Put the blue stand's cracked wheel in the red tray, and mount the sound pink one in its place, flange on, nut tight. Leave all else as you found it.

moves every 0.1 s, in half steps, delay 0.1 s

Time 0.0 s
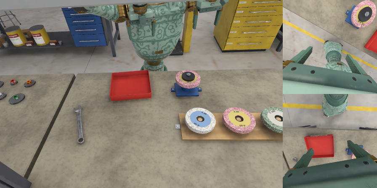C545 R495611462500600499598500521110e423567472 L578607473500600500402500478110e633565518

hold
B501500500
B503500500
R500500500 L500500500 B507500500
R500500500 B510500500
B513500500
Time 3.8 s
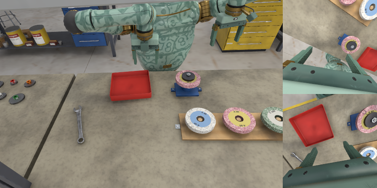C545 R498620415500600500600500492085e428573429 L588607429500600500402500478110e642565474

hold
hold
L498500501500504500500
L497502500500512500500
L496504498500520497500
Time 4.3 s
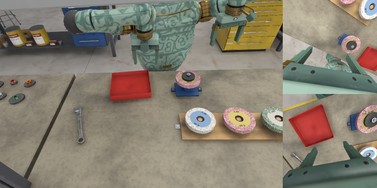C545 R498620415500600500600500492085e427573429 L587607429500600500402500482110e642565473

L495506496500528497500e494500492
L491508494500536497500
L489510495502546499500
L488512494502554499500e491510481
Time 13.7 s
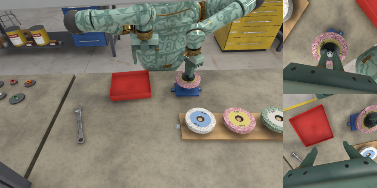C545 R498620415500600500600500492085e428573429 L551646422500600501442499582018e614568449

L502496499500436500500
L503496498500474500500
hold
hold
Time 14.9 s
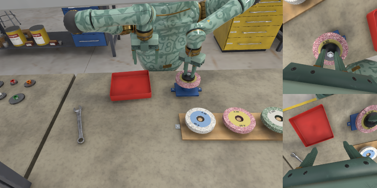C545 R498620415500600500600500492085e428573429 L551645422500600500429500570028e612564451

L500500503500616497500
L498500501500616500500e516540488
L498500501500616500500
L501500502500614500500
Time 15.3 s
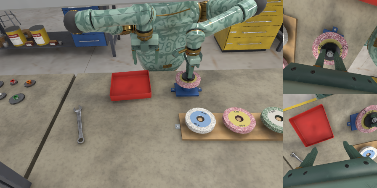C545 R498620415500600500600500492085e427573429 L551645422500600500516500599028e617576447

L501500502500614500500
L498500501500616500500
L498500501499616498500
L498500501499616498500
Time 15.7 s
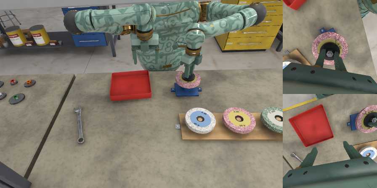C545 R498620415500600500600500492085e427573429 L551645422500600500578500563028e619584445

L501500502500616500500
L501500502502616499500
L500500503500614500500
L498500501500614500500
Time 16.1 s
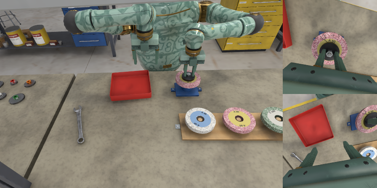C545 R498620415500600500600500492085e427573429 L552645422500600500599500484028e620593443

L498500501500616500500e494552495
L500500503500616500500
L500500503500616500500
L500500503500614500500
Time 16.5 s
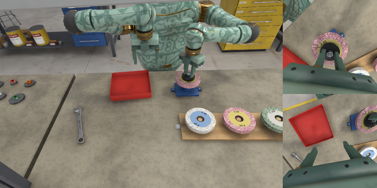C545 R498620415500600500600500492085e427573429 L551645422500600500554500416028e619604442

L498500501500608500500e486544498
L498500501500570500500
hold
hold
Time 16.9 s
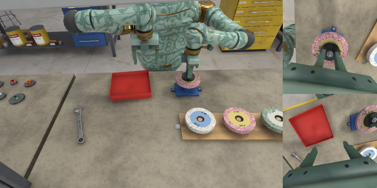C545 R498620415500600500600500492085e427573429 L551645422499600500495500400028e617612442

L501498502500498500472
hold
L500498503502500499500
hold
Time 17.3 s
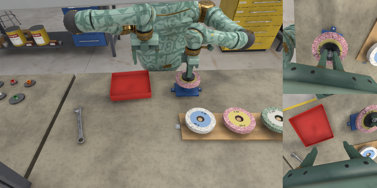C545 R498620415500600500600500492085e427573429 L551645421500600500496500400018e617612442

L500498503500492500500
L501498502500454500500
L501498502500412500500
L501498502500388500500e511458502
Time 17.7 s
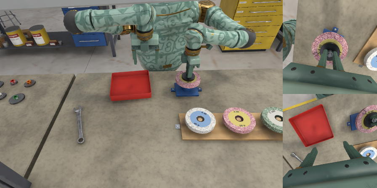C545 R498620415500600500600500492085e427573429 L551645421500600500517500401018e617610442

L501498502500382500500
L501498502499382498500
L501498502500382500500
L501498502500382500500
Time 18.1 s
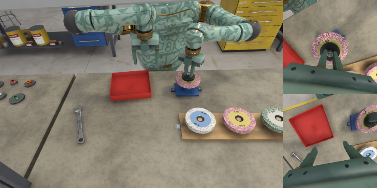C545 R498620415500600500600500492085e428573429 L551645422499600500590500455018e620598443

L501498502500384500500
L501498502500384500500
L501498502500384500500
L501498502500384500500
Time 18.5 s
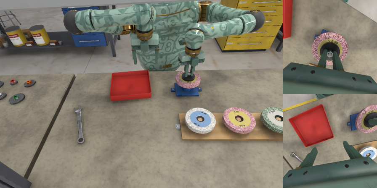C545 R498620415500600500600500492085e428573429 L551645422500600500596500527018e620591444

L501498502500384500500
L500498500500384500500
L502498499500384500500
L502498499500384500500
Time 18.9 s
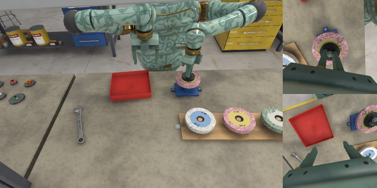C545 R498620415500600500600500492085e428573429 L551645422500600500535500594018e618578446

L502498499500384500500
L502498499500386500500
L502498499498384501500
L502498499497384500500
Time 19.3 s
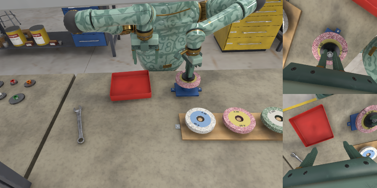C545 R498620415500600500600500492085e428573429 L551645422500600500454499589018e614568449

L502498499499392498500
L503498498500432500500
hold
L503498498499496498500
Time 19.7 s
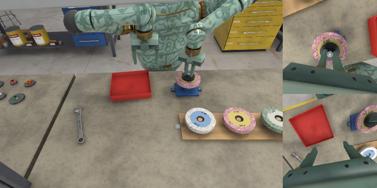C545 R498620415500600500600500492085e427573429 L551645422500600501416499554018e611562451

hold
hold
L503498498499502498510
hold
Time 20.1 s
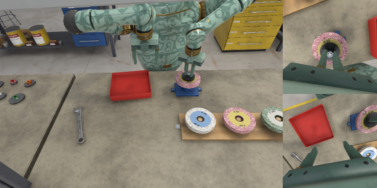C545 R498620415500600500600500492085e427573429 L551645422500600501415500553020e610562451

hold
hold
L498498501500508500500
L498498501500546500500
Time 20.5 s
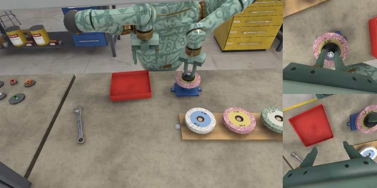C545 R498620415500600500600500492085e428573429 L551645422500600500417500555028e611562451

L500500503500588500500
L500500503500612500500
L500500500500616500500
L498500501502616499500
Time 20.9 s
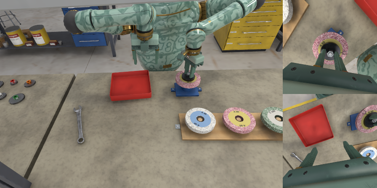C545 R498620415500600500600500492085e427573429 L551645422500600500474500597028e616572448

L498500501500616497500
L501500502500614500500
L501500502500616500500
L500500503500614500500
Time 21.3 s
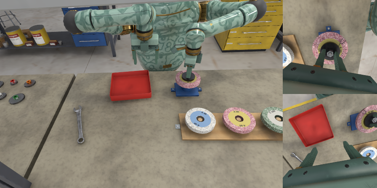C545 R498620415500600500600500492085e427573429 L551645422500600500545500589028e618579446

L498500501500614500500
L498500501500616500500
L501500502500616500500
L500500503500616500500
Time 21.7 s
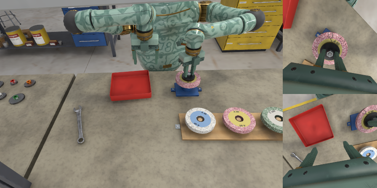C545 R498620415500600500600500492085e427573429 L551645422500600500599500516028e620592444

L498500501500616500500
L498500501499614498500
L500500503499616498500
L500500503500616500500
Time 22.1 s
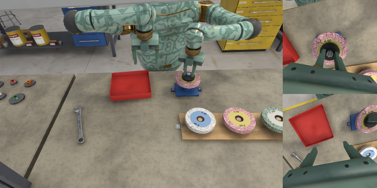C545 R498620415500600500600500492085e427573429 L551645422500600500584500446028e619599443

L500500503500616500500
L500500500500616500500
L498500501502608499500
L498500501502568499500
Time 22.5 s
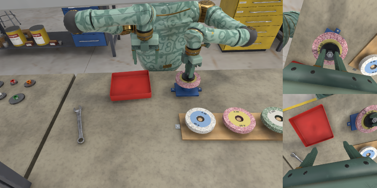C545 R498620415500600500600500492085e427573429 L551645422500600500507500400028e617610442

L501500502500526500500
L501498502
L501498502500500500472
hold
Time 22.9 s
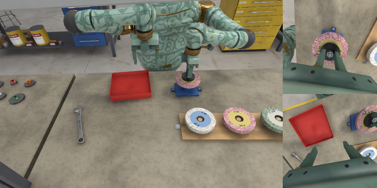C545 R498620415500600500600500492085e427573429 L551645422500600500495500400028e617611442

L498500501
hold
L500500503500492500500
L500500503500452500500e503490500
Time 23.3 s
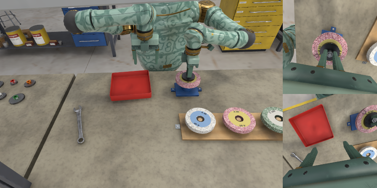C545 R498620415500600500600500492085e428573429 L552645421500600500495500400018e617611442

L500500503500410500500
L498500501500388500500
L498500501500384500500
L500500500500384500500
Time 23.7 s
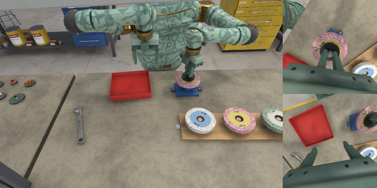C545 R498620415500600500600500492085e428573429 L551645422500600500564500423018e619603442

L500500500500384500500
L500500500500384500500
L500500500500384500500e501460504
L500500500499384498500
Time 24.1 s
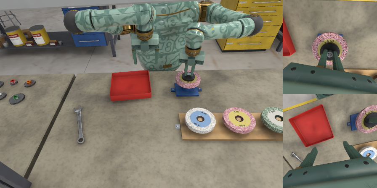C545 R498620415500600500600500492085e427573429 L551645422500600500600500496018e620593443

L502500499499386498500
L502500499500386500500
L502500499500384500500
L502500499499384498500
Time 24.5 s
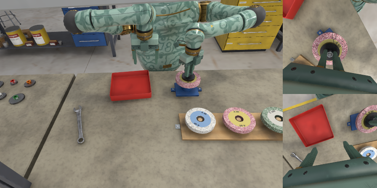C545 R498619415500600500600500492085e427573429 L551645422500600501577500564018e619586445

L502498499499386498500
L503498498499384498500
L503498498499384498500
L503498498497386500500
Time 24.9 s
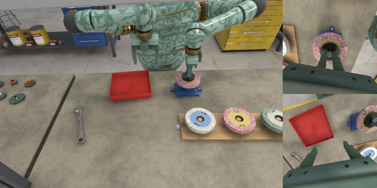C545 R498620415500600500600500492085e427573429 L551645422500600501493499600018e616573448

L504498499497386500500
L504498499500386500500
L504498499500392500500
L504498499499432498500
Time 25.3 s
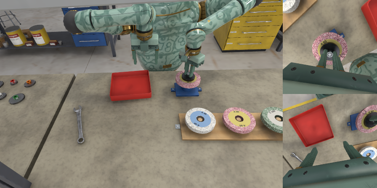C545 R498620415500600500600500492085e427573429 L551645422499600501429499570018e613566450

L504498499499474498500
hold
hold
L504498499499502498510
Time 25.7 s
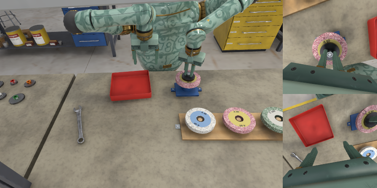C545 R498620415500600500600500492085e428573429 L551645422499600500415499553018e611562451

hold
hold
hold
L497500502500508500500
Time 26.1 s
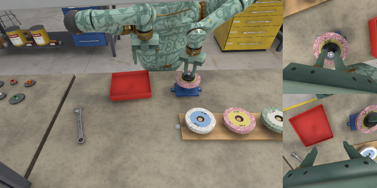C545 R498620415500600500600500492085e428573428 L552645422500600500416500554028e611562451

L498500501500546500500e508514494
L500500500500590500500
L500500503502612499500
L500500503502616499500
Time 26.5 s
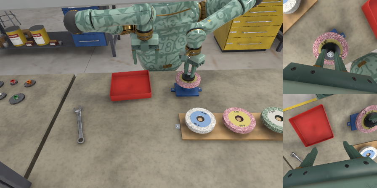C545 R498620415500600500600500492085e427573429 L551645422500600500455500589028e614568449

L498500501500614500500
L498500501500616500500
L501500502499614498500
L501500502500616500500
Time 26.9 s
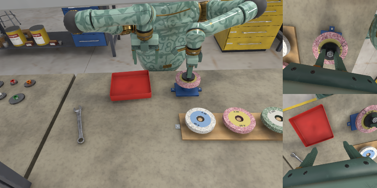C545 R498620415500600500600500492085e427573429 L551645422500600500526500597028e617577447

L498500501500616500500
L498500501500616500500
L498500501499614498500
L501500502499614498500
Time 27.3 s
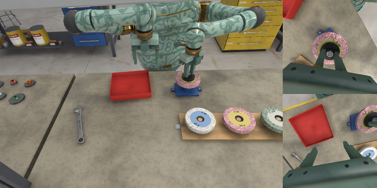C545 R498620415500600500600500492085e427573429 L551645422500600500593500536028e620589444

L500500503500614500500
L500500503502616499500
L498500501502614499500
L498500501500614500500
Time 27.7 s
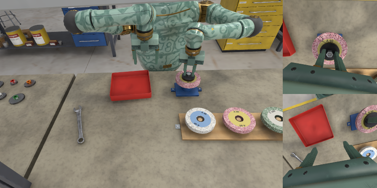C545 R498620415500600500600500492085e427573429 L551645422500600500589500455028e619598443

L500500503500616500500
L501500502500616500500
L500500500500616500500
L498500501500608500500e486546498
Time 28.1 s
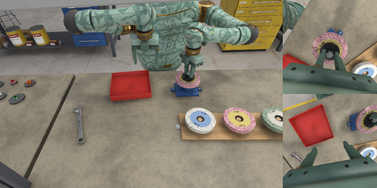C545 R498620415500600500600500492085e427573429 L552645422500600500536500407028e618606442

L500498503500568500500
L500498503500526500500
hold
L500500500500500500472
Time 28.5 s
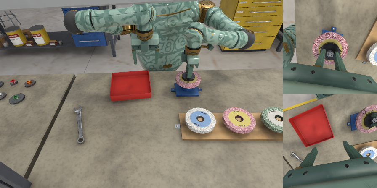C545 R498620415500600500600500492085e427573429 L551645422500600500495500400028e617612442

L500500500
hold
hold
L500500503500492500500
L500500503500454500500
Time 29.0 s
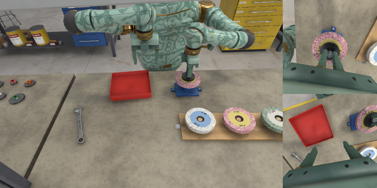C545 R498620415500600500600500492085e427573429 L551645421500600500495500400018e617612442

L500500503500410500500
L501500502500388500500
L501500502500384500500e510456503
L501500502500382500500
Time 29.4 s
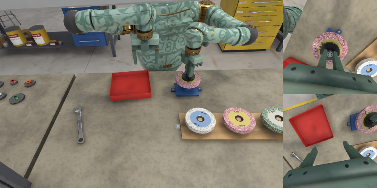C545 R498620415500600500600500492085e428573429 L551645422500600500546500411018e619605442

L501500502500382500500
L501500502500384500500
L501500502500384500500
L501500502500384500500
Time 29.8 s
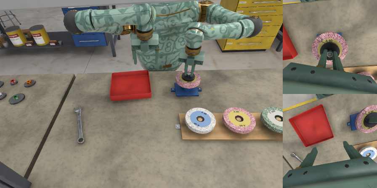C545 R498620415500600500600500492085e427573429 L551645422500600500599500486018e620593444

L500500500500384500500
L500500500500384500500
L502500499500386500500
L502500499500384500500
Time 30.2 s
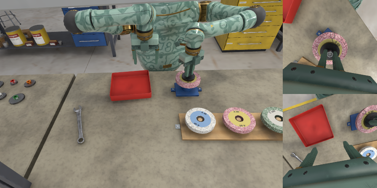C545 R498620415500600500600500492085e428573429 L551645422500600500577500564018e619582445

L502498499500384500500
L502498499500384500500
L502498499498384501500
L502498499498384501500
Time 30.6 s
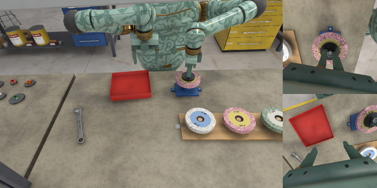C545 R498620415500600500600500492085e427573429 L551645422500600501515499599018e617575447

L502498499500386500500
L502498499499384498500
L502498499499392498500
L503498498499432498500
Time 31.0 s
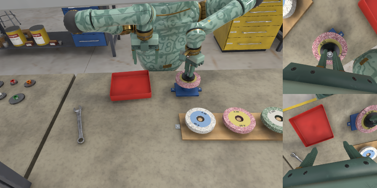C545 R498620415500600500600500492085e428573429 L551645422500600500428499570018e611563451

hold
L503498498499496498500
hold
hold
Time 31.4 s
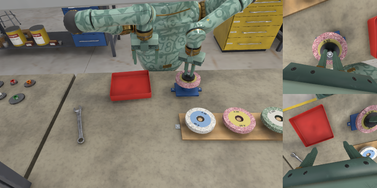C545 R498620415500600500600500492085e427573429 L551645422500600501415500553018e610562452

L503498498499502498510
hold
hold
hold
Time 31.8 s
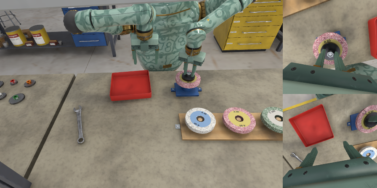C545 R498620415500600500600500492085e428573429 L552645421500600500415500553028e610562452

L498500504500508500500
L498500504500548500500
L498500501500590500500
L500500500500610500500
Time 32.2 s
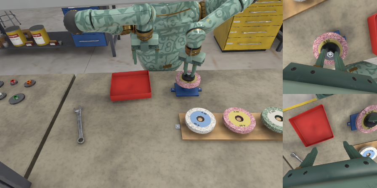C545 R498620415500600500600500492085e427573429 L551645422500600500429500571028e613566450

L500500500500616500500
L501500502502616499500
L500500503502614499500
L498500501500614500500e513542488
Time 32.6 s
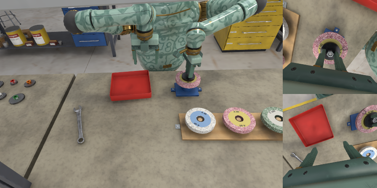C545 R498620415500600500600500492085e427573429 L551645422500600501505499600028e617577447

L498500501500616500500
L500500503500616500500
L501500502500614500500
L500500500500614500500
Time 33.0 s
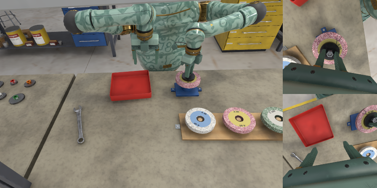C545 R498620415500600500600500492085e427573429 L551645422500600500578500563028e619586445

L500500500499616498500
L498500501500616500500
L500500503500616500500
L500500503500616500500
